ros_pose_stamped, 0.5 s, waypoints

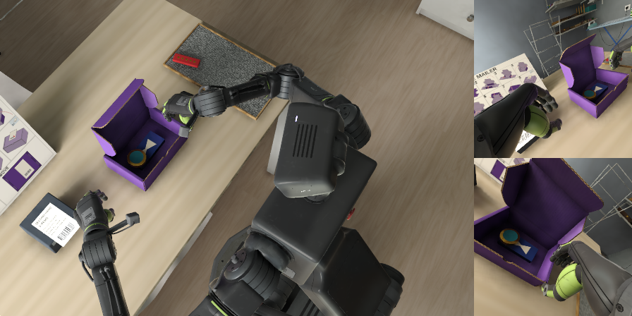R 478 -93 893, 1 1 -100, 100 0 1, 49, tips 15 16 124, 21 80 126, 3 79 125, -12 81 122, -27 82 109. L 469 239 952, 11 -40 -91, -92 31 -25, 21, tips 15 -29 124, 22 -65 125, 4 -65 125, -13 -65 122, -27 -68 109. Base. Camera -39 487 2306, 20 -37 -91, -84 -55 4
right_pose: {position: {x: 0.4783, y: -0.0932, z: 0.8926}, orientation: {x: -0.707, y: -0.707, z: -0.005, w: 0.000}}
right_gripper: {position: 0.0488}
right_thumb: {thumb_x: 0.0151, thumb_y: 0.0155, thumb_z: 0.1244}
right_index: {index_x: 0.0209, index_y: 0.0795, index_z: 0.1257}
right_middle: {middle_x: 0.0034, middle_y: 0.0791, middle_z: 0.1252}
right_ring: {ring_x: -0.0124, ring_y: 0.0806, ring_z: 0.1217}
right_little: {little_x: -0.0273, little_y: 0.0823, little_z: 0.1090}
left_pose: {position: {x: 0.4691, y: 0.2394, z: 0.9518}, orientation: {x: 0.554, y: -0.805, z: 0.201, w: 0.069}}
left_gripper: {position: 0.0215}
left_thumb: {thumb_x: 0.0152, thumb_y: -0.0289, thumb_z: 0.1241}
left_index: {index_x: 0.0215, index_y: -0.0654, index_z: 0.1252}
left_middle: {middle_x: 0.0043, middle_y: -0.0652, middle_z: 0.1249}
left_ring: {ring_x: -0.0128, ring_y: -0.0654, ring_z: 0.1220}
left_little: {little_x: -0.0273, little_y: -0.0677, little_z: 0.1094}
base: {forward: 0.0000, left: 0.0000, turn_left: 0.000}

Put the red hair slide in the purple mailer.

right_pose: {position: {x: 0.4814, y: -0.2204, z: 0.8891}, orientation: {x: -0.735, y: -0.678, z: -0.004, w: -0.002}}
right_gripper: {position: 0.0505}
right_thumb: {thumb_x: 0.0150, thumb_y: 0.0145, thumb_z: 0.1243}
right_index: {index_x: 0.0210, index_y: 0.0798, index_z: 0.1257}
right_middle: {middle_x: 0.0031, middle_y: 0.0797, middle_z: 0.1252}
right_ring: {ring_x: -0.0124, ring_y: 0.0804, ring_z: 0.1216}
right_little: {little_x: -0.0274, little_y: 0.0821, little_z: 0.1090}
left_pose: {position: {x: 0.4688, y: 0.2390, z: 0.9518}, orientation: {x: 0.554, y: -0.805, z: 0.201, w: 0.068}}
left_gripper: {position: 0.0216}
left_thumb: {thumb_x: 0.0153, thumb_y: -0.0289, thumb_z: 0.1241}
left_index: {index_x: 0.0210, index_y: -0.0647, index_z: 0.1254}
left_middle: {middle_x: 0.0043, middle_y: -0.0651, middle_z: 0.1248}
left_ring: {ring_x: -0.0128, ring_y: -0.0653, ring_z: 0.1220}
left_little: {little_x: -0.0274, little_y: -0.0671, little_z: 0.1094}
